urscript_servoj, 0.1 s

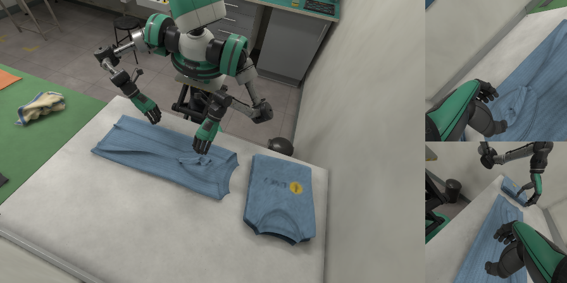R joints 67 51 -55 117 94 -74 -29, 417 -73 119, 0 -1 -100, 3 100 -1, 54, tips 15 12 124, 21 81 125, 4 81 125, -13 82 121, -28 84 109. L joints 34 44 -11 128 45 -96 26, 482 224 145, 0 -1 -100, -99 17 -1, 53, tips 15 -12 124, 21 -81 125, 4 -81 125, -13 -82 122, -28 -84 109. Torso joints 208. Base. Camera 943 406 856, -56 -16 -81, -38 92 7
servoj([1.1771, 0.8836, -0.9633, 2.0483, 1.6384, -1.2984, -0.5147]) # right
rq_move(112) # right
set_thumb([0.015, 0.012, 0.124]) # right
set_index([0.021, 0.081, 0.125]) # right
set_middle([0.004, 0.081, 0.125]) # right
set_ring([-0.013, 0.082, 0.121]) # right
set_little([-0.028, 0.084, 0.109]) # right
servoj([0.5967, 0.7720, -0.1861, 2.2424, 0.7847, -1.6839, 0.4595]) # left
rq_move(113) # left
set_thumb([0.015, -0.012, 0.124]) # left
set_index([0.021, -0.081, 0.125]) # left
set_middle([0.004, -0.081, 0.125]) # left
set_ring([-0.013, -0.082, 0.122]) # left
set_little([-0.028, -0.084, 0.109]) # left
set_torso([0.208])
set_base([0.000, 0.000, 0.0000])

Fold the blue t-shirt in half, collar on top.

servoj([1.1750, 0.8869, -0.9618, 2.0468, 1.6408, -1.2968, -0.5203]) # right
rq_move(113) # right
set_thumb([0.015, 0.013, 0.124]) # right
set_little([-0.027, 0.084, 0.109]) # right
servoj([0.6027, 0.7694, -0.1930, 2.2412, 0.7812, -1.6870, 0.4618]) # left
rq_move(112) # left
set_base([0.001, -0.002, -0.0031])
